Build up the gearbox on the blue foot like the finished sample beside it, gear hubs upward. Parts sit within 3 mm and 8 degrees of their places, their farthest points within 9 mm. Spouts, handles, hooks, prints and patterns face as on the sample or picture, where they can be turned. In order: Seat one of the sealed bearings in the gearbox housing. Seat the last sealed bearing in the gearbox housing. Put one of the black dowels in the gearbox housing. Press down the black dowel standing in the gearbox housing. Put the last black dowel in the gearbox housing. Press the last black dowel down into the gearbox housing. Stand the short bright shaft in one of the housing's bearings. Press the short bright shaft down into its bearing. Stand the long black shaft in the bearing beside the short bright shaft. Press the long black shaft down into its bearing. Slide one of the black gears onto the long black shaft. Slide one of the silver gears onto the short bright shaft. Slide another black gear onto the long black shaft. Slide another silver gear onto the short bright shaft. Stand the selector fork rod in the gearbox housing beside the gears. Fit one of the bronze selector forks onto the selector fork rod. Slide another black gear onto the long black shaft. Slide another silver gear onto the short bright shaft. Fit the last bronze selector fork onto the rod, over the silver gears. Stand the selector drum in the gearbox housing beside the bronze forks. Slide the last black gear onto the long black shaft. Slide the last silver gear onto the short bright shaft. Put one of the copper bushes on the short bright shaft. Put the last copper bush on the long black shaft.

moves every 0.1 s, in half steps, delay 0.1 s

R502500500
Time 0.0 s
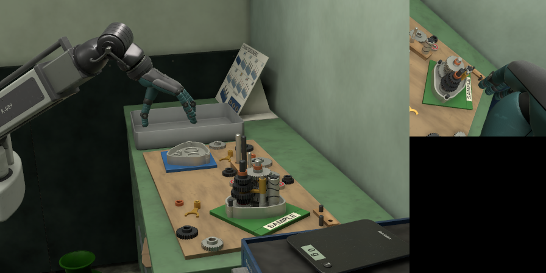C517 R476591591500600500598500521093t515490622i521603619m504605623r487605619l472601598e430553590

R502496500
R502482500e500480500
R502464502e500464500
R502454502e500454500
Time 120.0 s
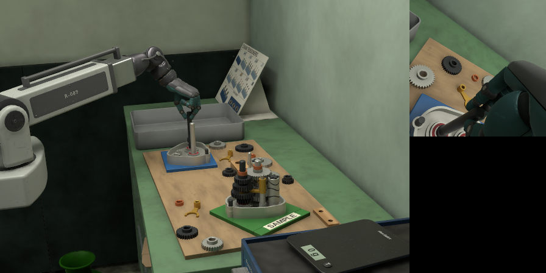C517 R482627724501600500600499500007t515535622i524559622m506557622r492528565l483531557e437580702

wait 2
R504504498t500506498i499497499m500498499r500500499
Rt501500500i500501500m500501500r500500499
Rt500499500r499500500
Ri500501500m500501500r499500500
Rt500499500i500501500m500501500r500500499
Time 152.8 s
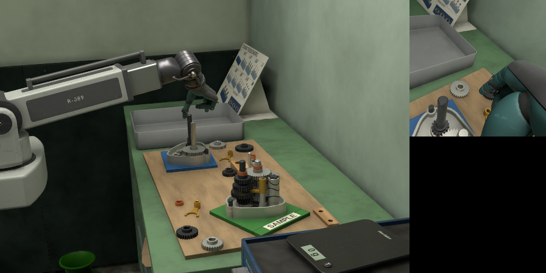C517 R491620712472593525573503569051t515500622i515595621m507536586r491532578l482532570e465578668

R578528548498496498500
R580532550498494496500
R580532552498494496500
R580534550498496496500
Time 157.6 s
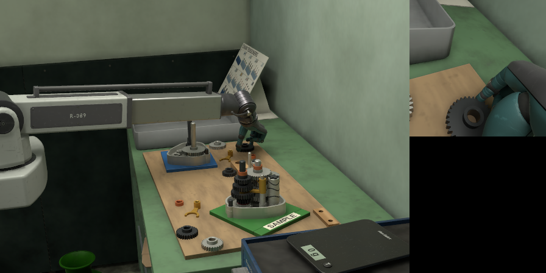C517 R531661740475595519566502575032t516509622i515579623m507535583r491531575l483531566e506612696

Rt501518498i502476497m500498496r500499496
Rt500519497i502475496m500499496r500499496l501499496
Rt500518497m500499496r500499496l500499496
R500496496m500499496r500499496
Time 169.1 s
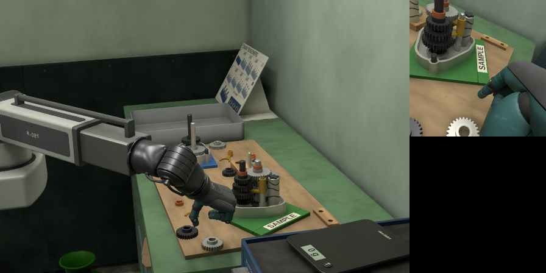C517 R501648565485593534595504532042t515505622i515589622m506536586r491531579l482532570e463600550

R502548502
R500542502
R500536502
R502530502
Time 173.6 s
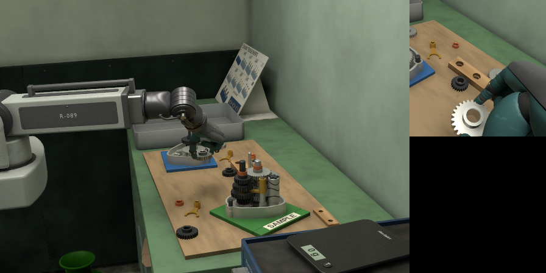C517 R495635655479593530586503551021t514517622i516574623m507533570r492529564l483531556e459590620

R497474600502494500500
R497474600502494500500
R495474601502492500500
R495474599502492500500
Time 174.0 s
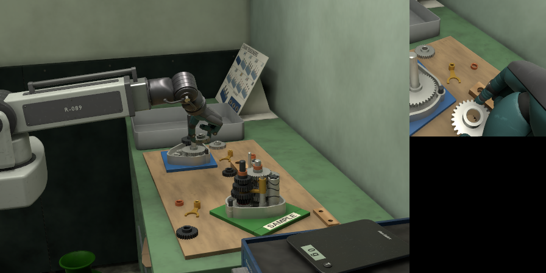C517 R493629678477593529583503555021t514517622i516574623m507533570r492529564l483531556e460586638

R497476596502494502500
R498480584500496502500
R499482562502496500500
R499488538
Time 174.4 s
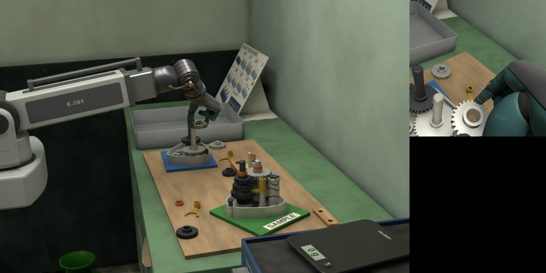C517 R492625698475593527581504559021t514517622i516574623m507533570r492529564l483531556e461582655

R501494516
hold
Rt503522494
hold
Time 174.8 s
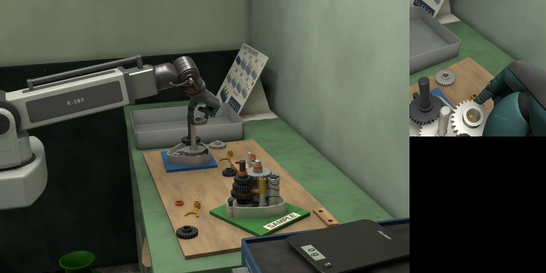C517 R492623701475593528580503560021t514517622i516574623m507533570r492529564l483531556e461581659

hold
hold
R502500494
hold
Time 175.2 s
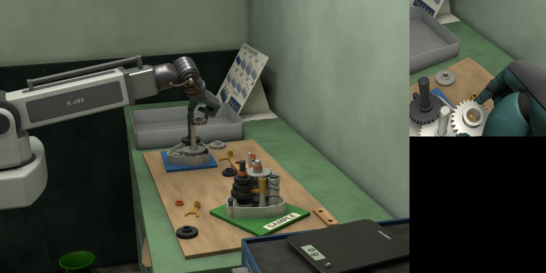C517 R492623701475593529580503560021t515517622i515574623m507533570r492529564l483531556e461581659

hold
hold
R491498517498500502500
R481500536
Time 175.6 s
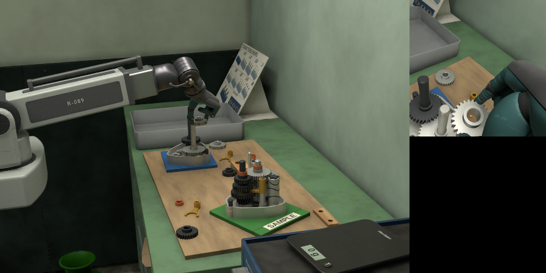C517 R492624701475593528580503560021t515517622i515574623m507533570r492529564l483531556e461581658

R477504542498500502500
R481508536498502502500
R489512519
R496518504
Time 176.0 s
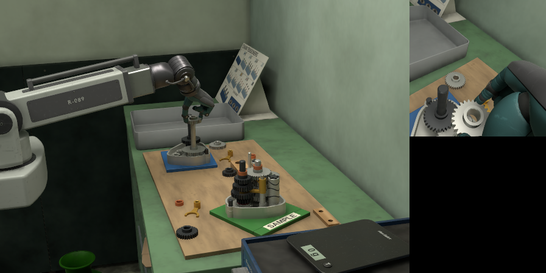C517 R487625710474593527581506559021t515517622i515574623m507533570r492529564l483531556e458581666

R500526496
R500534496
R500540496
R500542496
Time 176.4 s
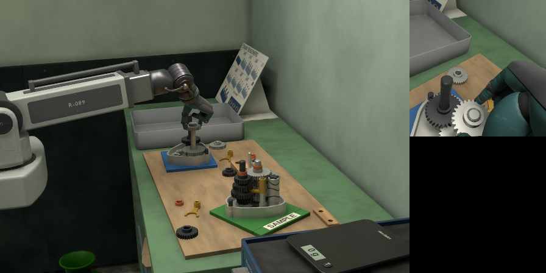C517 R486632709474593527581505559021t515517622i515574623m507533570r492529564l483531556e457586666

R500550496
R502554498
R502548498
R502536498
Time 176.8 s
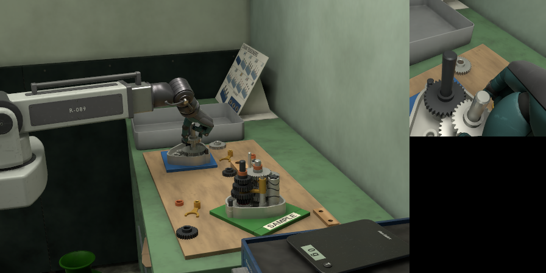C517 R486643709474593527581506559021t515517622i515574623m507533570r492529564l483531556e457595666

R502518498
hold
hold
R502500498t500511498i501488499r500500499
Rt499500500i499500500r500500499l500500499
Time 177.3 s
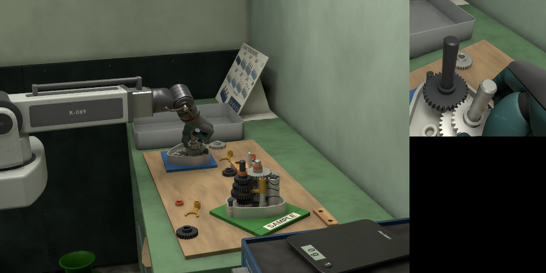C517 R486646709474593527581505559021t516517622i515574623m507533570r492529564l483531556e457599666

Rt500499500i500501500r500500499l500500499
Rr499500500l500500501
Rt500499500i501500500r500500501l500500501
Ri500501500
Rt500498500i500502500
Rr500500499
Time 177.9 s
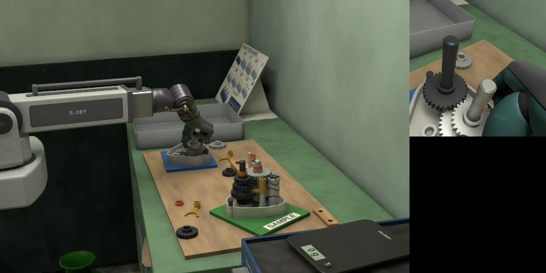C517 R486646709474593527581505559025t516514622i516577623m507533570r492529565l483531556e457599666

Rt499502500i499507500m499504517r499503513l500501513
Rt499504500i499502500l499502515
hold
Rt500499500
Ri500499500
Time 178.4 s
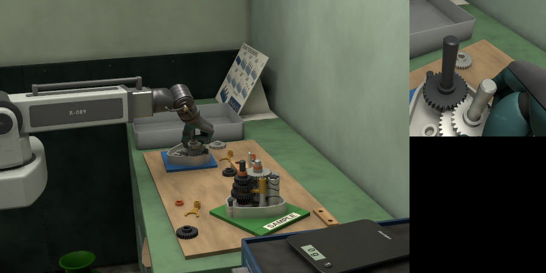C517 R486646709474593527581505559027t515516622i515581623m506536586r492531578l482532569e457599666

hold
Rt500501500i500503500
Rt501509499i501495500m500499498r500499498l501500499
Rt500501500i500503500m500500499r500499500l501500500
Rt500498500i500499500
Ri500499500m500500501l500500501
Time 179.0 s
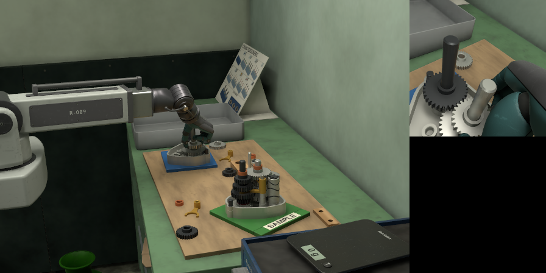C517 R486646709474593527581505559025t515517622i515578623m506536586r492531578l482532570e456599666

Ri500498500
Rr500500499
Ri499499500
Rt501504500i499500500
Rt501512498i501492499m500499497r500499497l501500498
Rt500503500i500502500m500501500r500500499l500501500
Rt500499500i500505500
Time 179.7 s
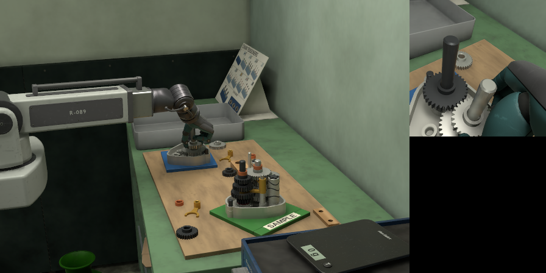C517 R486646709474593527581505559024t515517622i515577623m506536586r492531577l482532569e457599666

Rt500506499i500498500m500500499r500500499l501500500
Rt501515497i501488499m500498496r500499496l501499496
Rt502519496i502482499l502499496
Rm500498496r500499496l502499496
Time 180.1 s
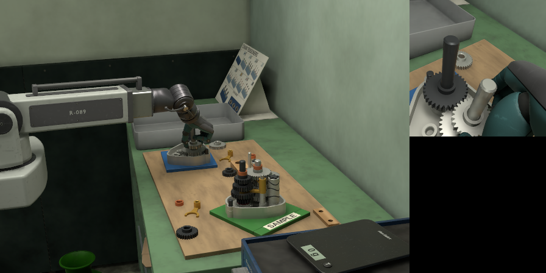C517 R486646709474593527581505559023t515518622i515577623m506535584r492531576l482532568e456599666

R502492500t501518497m500498496r500499496l502500496
R502480500t501514498i500490499m500499496r500499496l501499496
R502464500t501511498i500494499m500499496r500499496l501499496
R502450498t500504499i499497499m500499496r500499496l500500497
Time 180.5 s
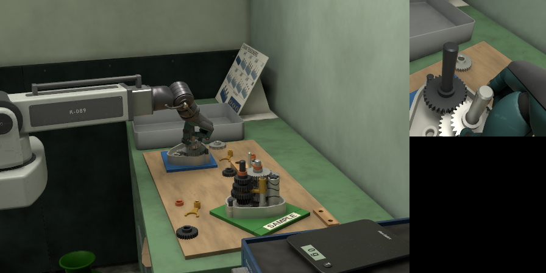C517 R486643709474593527581506559016t515523622i516574623m506534579r492529572l484531562e456597666

R502438498t500502500i500499500m500499496r500500496l500500499
R502432498t500494501i500503500m500503506r499502506l499502507
R502438498t500491501i500506500m500503507l499501509
R502450498l499501506
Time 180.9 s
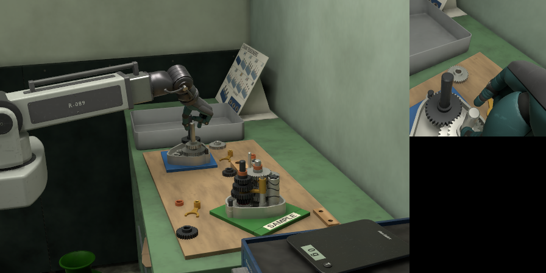C517 R486630709474593527581505559016t515523622i516574623m506534579r492530572l483531563e456587666

R502470500m500501503r500501503l499501504
R502488500m500501503
Rr500500501
Rr500500501l501500502
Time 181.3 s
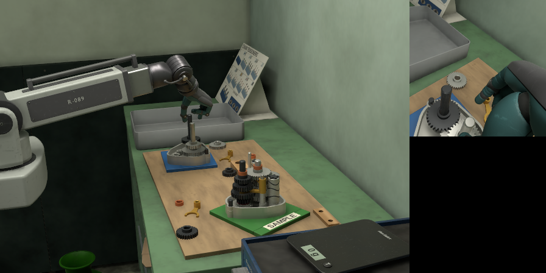C517 R486624709474593527581505559024t515518622i516578623m507536585r491531577l481532569e457581666

Rm500500502
R509502489t500504500i500496500
R524506474498504498500t500507500i500494500
R541510457496508496500t500510500
R554512442494510496500t500504500
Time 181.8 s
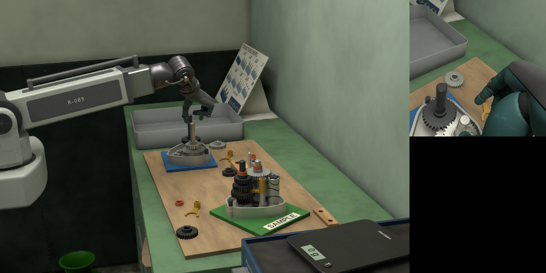C517 R488625707475593527581505558020t515520622i516575623m507536587r491531579l482532570e458581664

R563514433492512495500t500503500i500498500
R567516429492514495500t500502500
R569516427492514495500
R567516427492514495500
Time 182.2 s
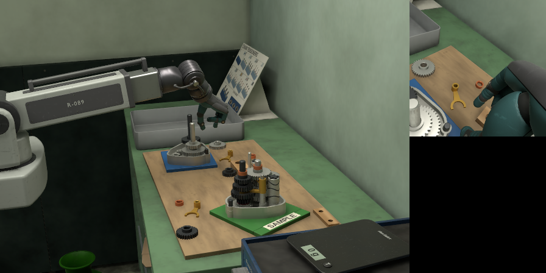C517 R501628693480595524586505550013t515526622i516571623m507536587r491531579l482532570e466583656

R569516427492514495500i499499500
R567516429492514495500
R567516429492514495500
R565516431492514495500i500498500
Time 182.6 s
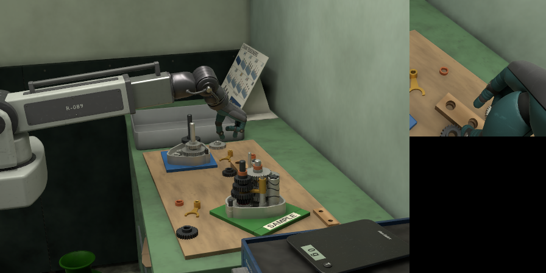C517 R516632677486597520591505541011t515527622i515570623m507536587r491531579l482532570e475585647

R556514440492512495500
R543512455494508496500i500498500
R528506472496506496500t500504499m500500499r500500499
R513502487t499500500i500501500m499500500
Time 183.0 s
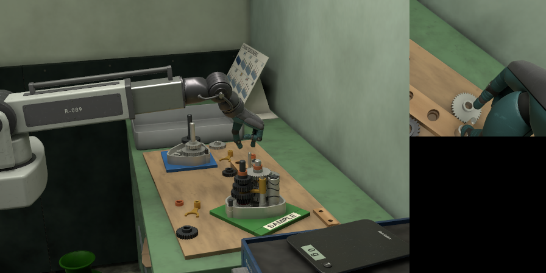C517 R528635665490598516594504533010t515527622i515568623m507536587r491531579l482532570e484587640

Rt500501500i500501500
R500500500t500506498i501494499m500499498r500500498l500500499
Rt501513496i502487498m501498496r500499496l501499497
Rt501515495i502485497l502499496
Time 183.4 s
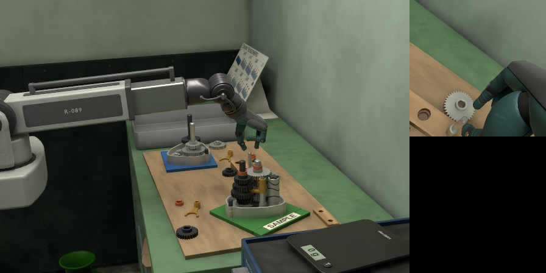C517 R530635663492598515595503531007t515530621i515568623m506536587r491531578l482532570e484587639

Rt500494502i499507501m500501502r500500501l500501502
R500500502t499490503i498510502
Rt499488504
hold
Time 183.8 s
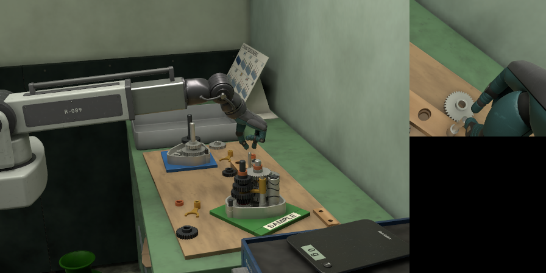C517 R530635663492598515595503531002t515533621i515565622m506536586r491531578l482532569e484587640

hold
hold
R502516502
R504532504
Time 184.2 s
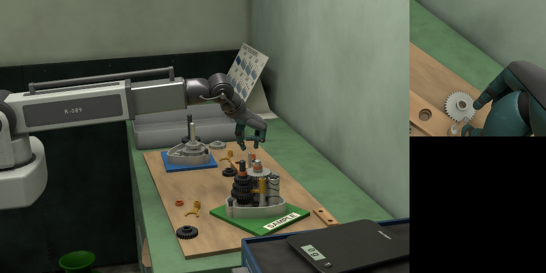C517 R530635663492598515595503531009t515528622i515568623m506536587r491531579l482532570e484587640

R504538502
R502536500
R500520500
R500506500
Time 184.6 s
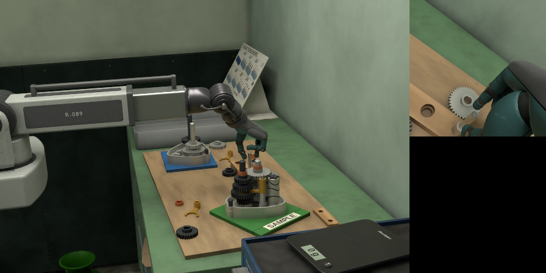C517 R530643664492598515595503531009t515528622i515568623m506536587r491531579l482532570e485593640

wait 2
Rt500504500i500497500
Rt500507499i501494499
hold
Rt500505500
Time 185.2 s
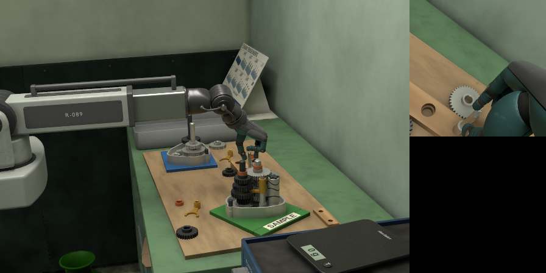C517 R530643664492598515595503531005t515531622i515565623m506536587r491531579l482532570e484594640

Rt500503500i500501500
Rt500503500i499503500
Rt500503500i499503501
Rt500504500
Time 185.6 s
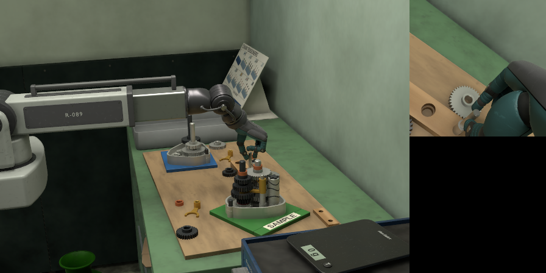C517 R530643664492598515595503531000t515536622i516563622m506536587r491531579l482532570e484594640

Rt500504500i500501500
Rt500504500i500498500
Rt500501500i501496499
Rt500499499i501495499
